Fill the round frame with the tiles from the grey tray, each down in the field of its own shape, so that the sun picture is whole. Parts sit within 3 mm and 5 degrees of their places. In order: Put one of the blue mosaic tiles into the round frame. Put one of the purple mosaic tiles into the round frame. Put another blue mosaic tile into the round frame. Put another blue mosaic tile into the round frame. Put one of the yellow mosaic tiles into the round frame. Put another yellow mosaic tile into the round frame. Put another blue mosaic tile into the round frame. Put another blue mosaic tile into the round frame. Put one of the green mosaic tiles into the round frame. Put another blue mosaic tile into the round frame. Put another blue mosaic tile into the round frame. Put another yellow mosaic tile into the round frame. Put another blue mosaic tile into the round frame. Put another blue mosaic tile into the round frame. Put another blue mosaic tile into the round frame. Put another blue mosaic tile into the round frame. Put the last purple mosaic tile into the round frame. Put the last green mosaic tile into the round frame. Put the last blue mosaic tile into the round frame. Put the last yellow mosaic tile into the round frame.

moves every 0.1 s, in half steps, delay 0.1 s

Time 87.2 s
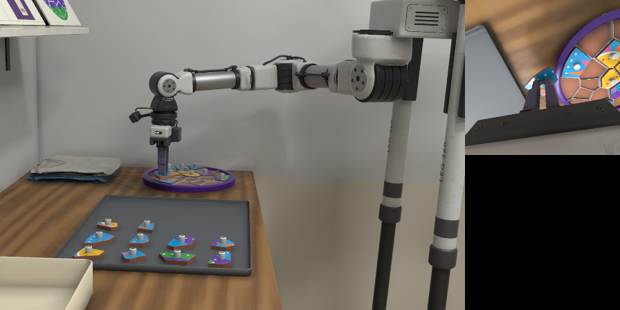C512 R459597651501600500513500599011e543532681

R470504611500508500500e492496496
R476508588503506500500
R483506560503504500500
R489502537
R494502516
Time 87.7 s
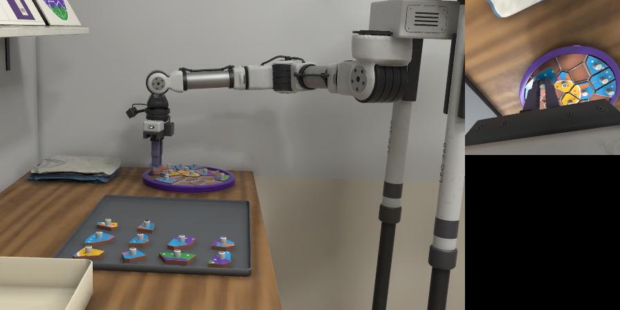C512 R452599677501600500520500598011e542532680

hold
hold
hold
R500514500
R500526500
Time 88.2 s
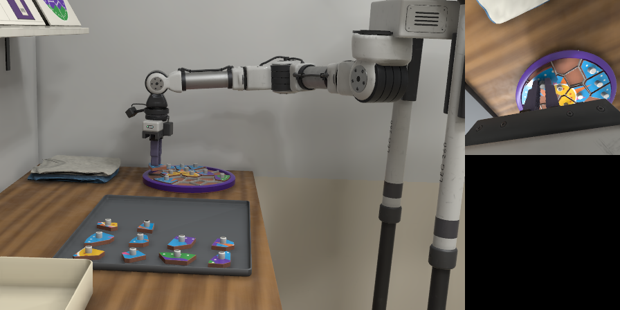C512 R451599679501600500520500598011e541532679

R500532500
R500524500
R502518499
R500514500
R500510500
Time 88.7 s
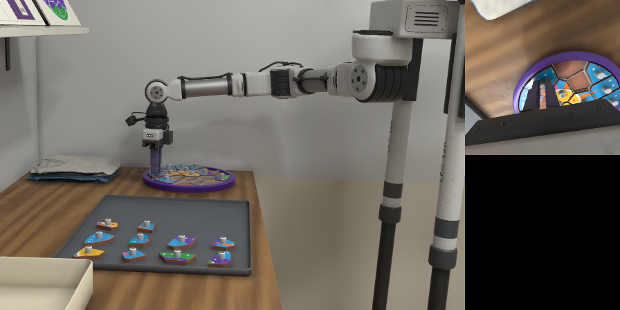C512 R452605679501600500520500598011e541536679

hold
hold
R500502500500502500515
hold
hold
hold
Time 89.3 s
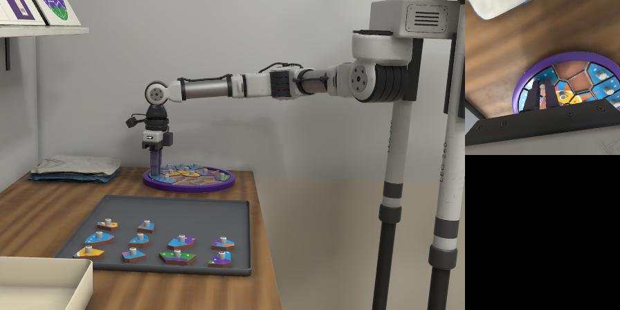C512 R451606679501600500520500598011e541536679

hold
hold
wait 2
R500486500
R500474497500498500500e502480503
R501466487500496500500
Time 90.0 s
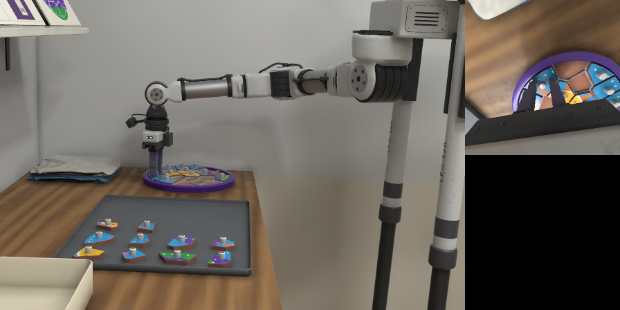C512 R451606679501600500520500598026e541536679

R502470472500492500500
R505476441500486500500
R505482413500478500500e500492500
R506488386500470500500e495492496
R508494372500468500500e484492491
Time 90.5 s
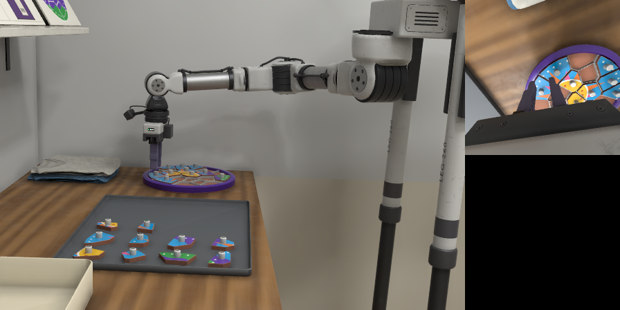C512 R452599668500600501510499599026e541532679

R510500364499466498500e478498486
R510500364499466498500e469502480
R508498365500466500500e459504473
R509502367500466500500e457504469
R508500365497466500500e449498462
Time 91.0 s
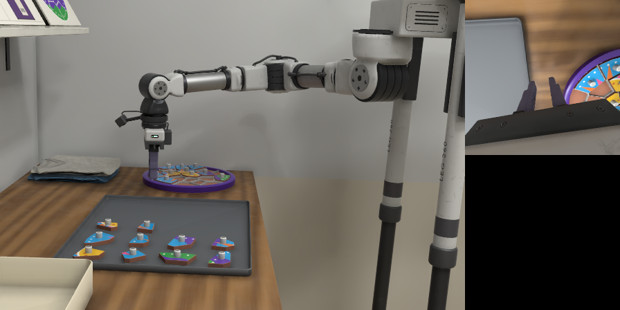C512 R455598631500600501478499598026e532532674

R508500365497466500500
R509500367500466500500
R509502367500464500500e439504440
R510506364500466500500e441504436
R509512367500466500500e441506429
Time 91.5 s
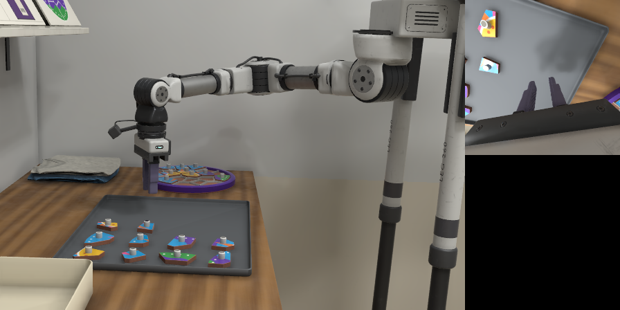C512 R457598597500600501449499586026e517532660

R509518387500472500500e449508433
R506520411500478500500
R503516442498484501500
R504514463497490500500
R501508484
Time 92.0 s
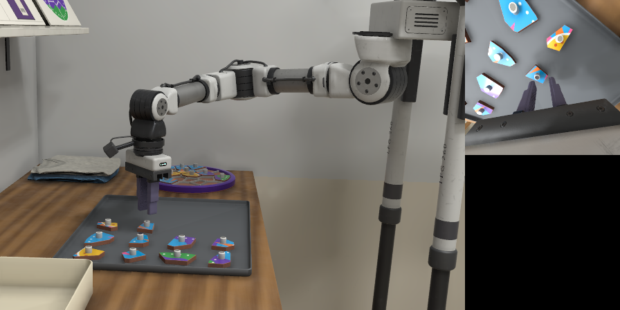C512 R459602573500600501432499574026e508535647

hold
hold
R500500500
R500504500
R499516498
R498528501
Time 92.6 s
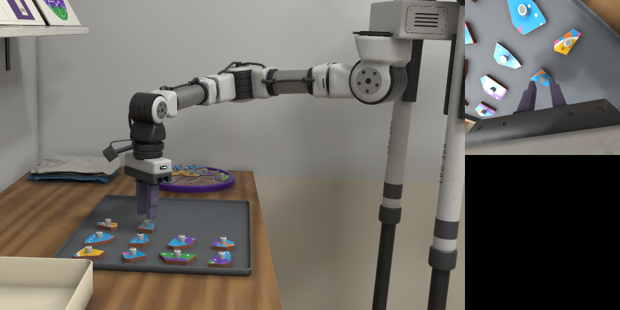C512 R459603572500600500432500573026e508535647

R500528500
R500520500
R500510500
hold
hold
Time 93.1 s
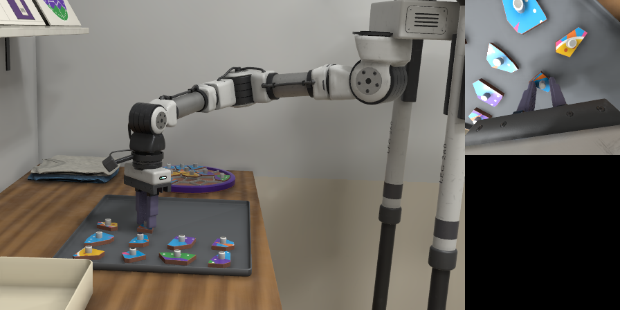C512 R459609572500600500432500573026e508538646

R500500500500500500474
hold
hold
hold
hold
hold
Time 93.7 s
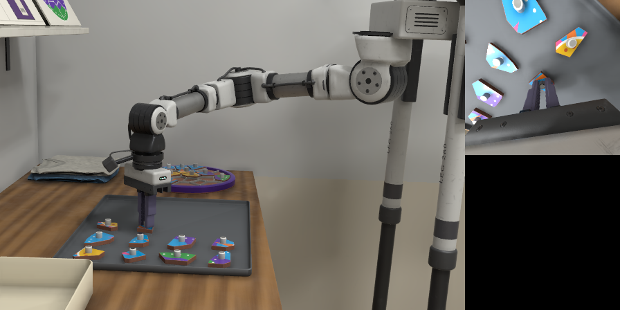C512 R459609572500600500432500573012e508538646

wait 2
R500486500
R501470502e500478503
R504458512501502502500
R507456531500504500500
R515464563500508500500
R522474592500512500500e549484571
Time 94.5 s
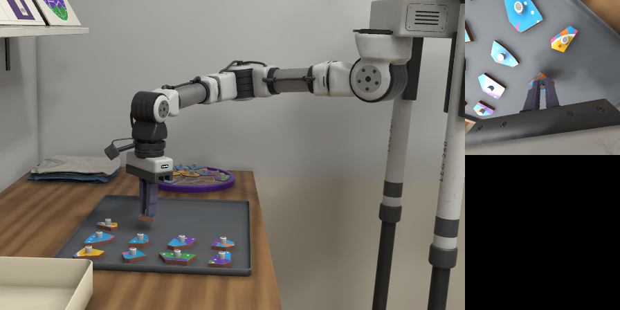C512 R460602574500600500433500574012e510534649

R528484617500516500500e566484584
R533490631500518497500e582490589
R536496639500518497500e592494587
R534498640500518500500e595494577
R534502640500518500500e601496571
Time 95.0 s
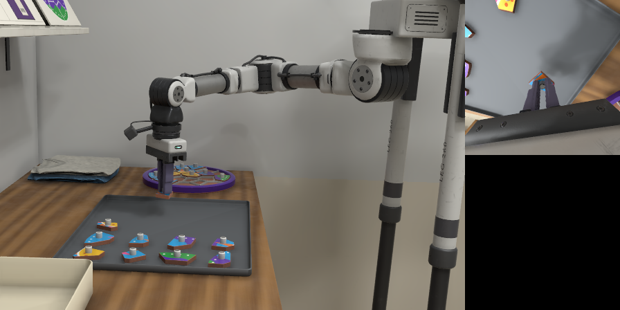C512 R467597604500600500444500583012e528531670

R534500640502520499500e598492561
R536500639502520499500e596496550
R536500639502518499500e596496543
R534502640500518500500e593492535
R533504635500518500500
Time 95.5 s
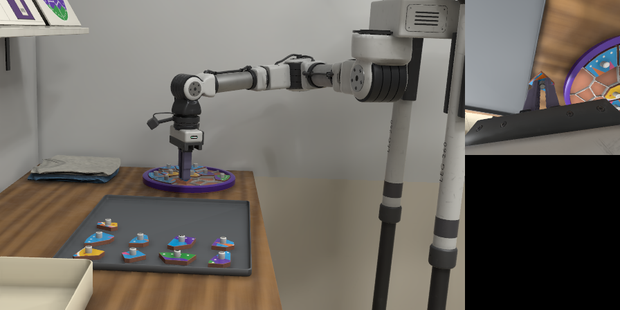C512 R476597639500600500458500591012e553530685

R528506617500516500500
R522506592502512499500
R516506562502508499500
R510504539500506500500
R504502519e508496501
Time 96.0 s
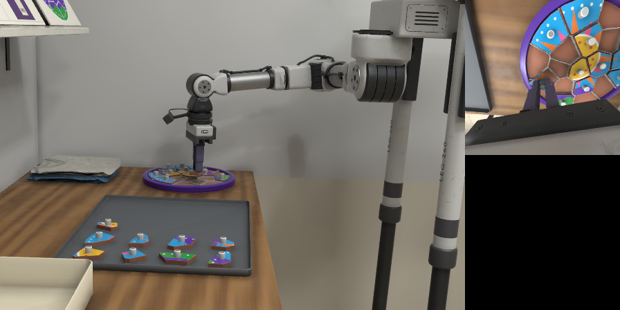C512 R483599667501600500470500595012e570531690

hold
hold
hold
R500512500
R500526500
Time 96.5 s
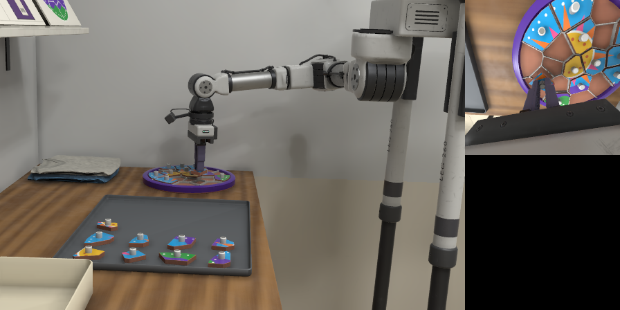C512 R483599668500600500471500596012e570530690

R500530500
R500526500
R500518500
R500514500
R500508500
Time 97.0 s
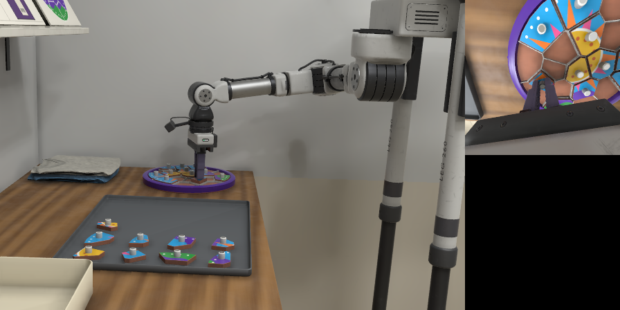C512 R483605668500600500471501596012e570534690

R500506500
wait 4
R500502500500500500514
hold
hold
hold
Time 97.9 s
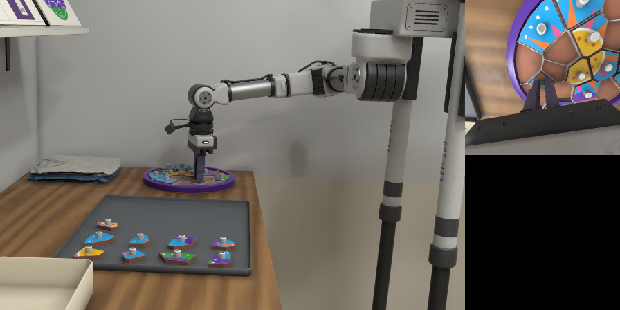C512 R483606668500600500471501596012e570534689

R500500500
hold
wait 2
R500486500
R499474498
R495468489500498500500e493480500
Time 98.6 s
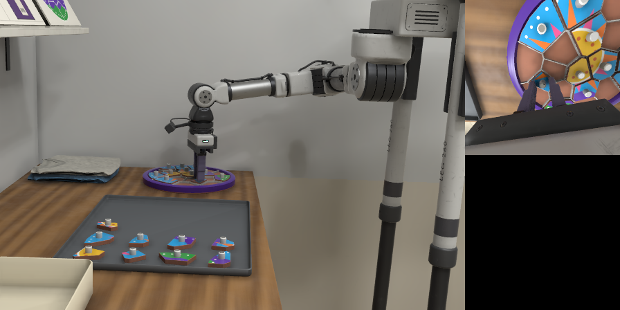C512 R483605668500600500471501596026e570534690

R488472472500494500500e479478498
R474476445502486499500
R464482420500480500500
R452488399500476500500
R446494387500474500500e412496471
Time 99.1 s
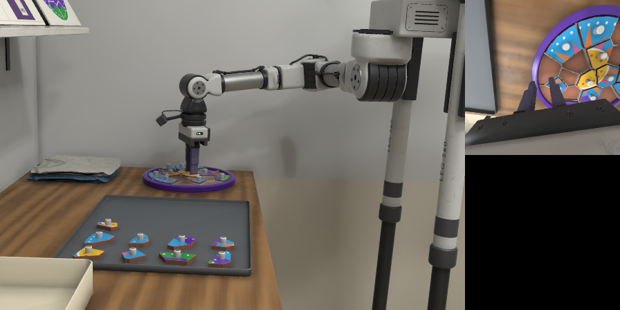C512 R477598656500600500461500592026e563530688

R443498379500472500500
R443500379500470500500
R444500378500470500500
R444500378500470500500e404500440
R444500381501472502500e406500431
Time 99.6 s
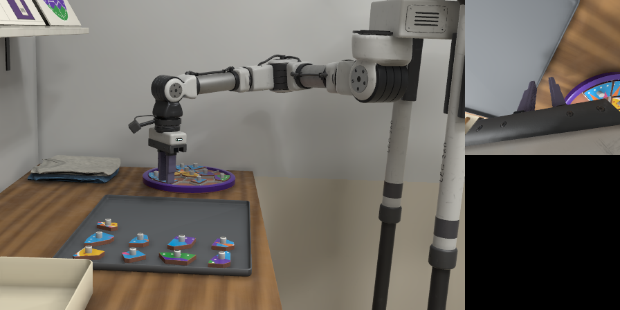C512 R463598625501600501439500579026e538531678

R444500381500472503500e413502427
R443500379498472501500e418502421
R443500379498470501500e418502411
R444506378500470500500e421502401
R445512382500472500500
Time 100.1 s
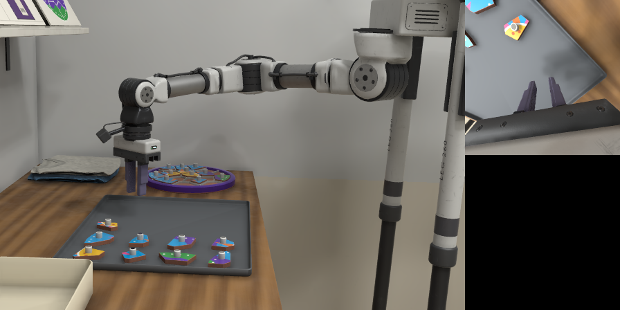C512 R448598594501600500421500561026e516531658

R452516399501476502500
R464520420500480503500
R475520447498488501500
R483514468498492501500
R492508486
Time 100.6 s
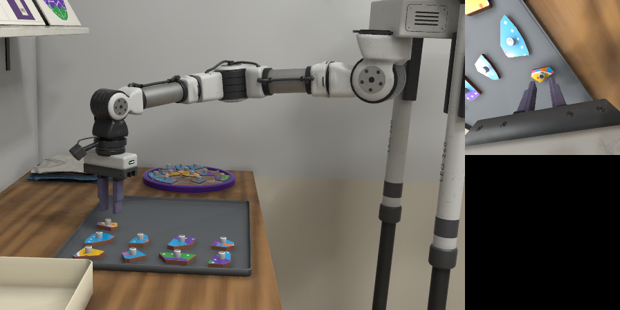C512 R438603573501600501411500546026e502535635

hold
hold
R498500501
hold
R500502500
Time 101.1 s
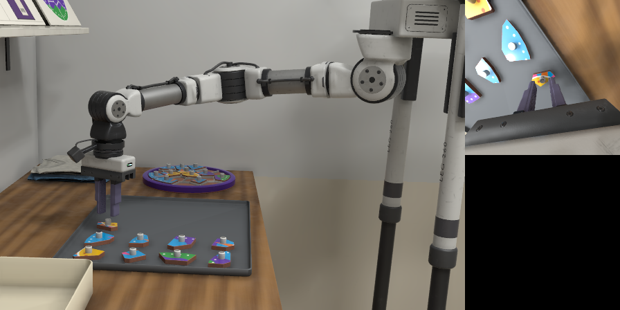C512 R438603572500600500411500545026e502535634

R500514500
R500528500
R500530500e500510497
R500520500e497502495
R500508500
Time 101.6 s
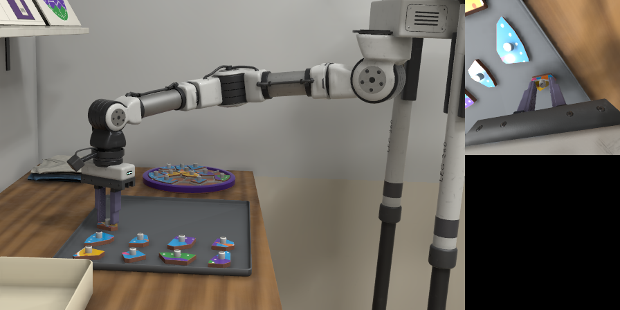C512 R438608572500600500411500545026e502537634

R500504500
hold
R500500500500500500474
hold
hold
hold
